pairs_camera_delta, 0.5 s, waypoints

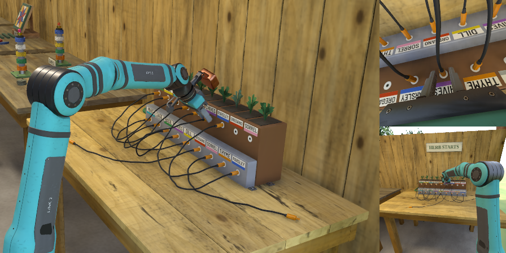R 60 -36 1830, 52 62 59, -54 -30 79, 30. Base. Camera 1547, 5 -94 -32

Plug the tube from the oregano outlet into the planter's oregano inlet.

position x=-47 y=-19 z=-9 rotation rx=+0.3 ry=-6.4 rz=-2.2 | base forward=+0 left=+0 turn_left=+0.0
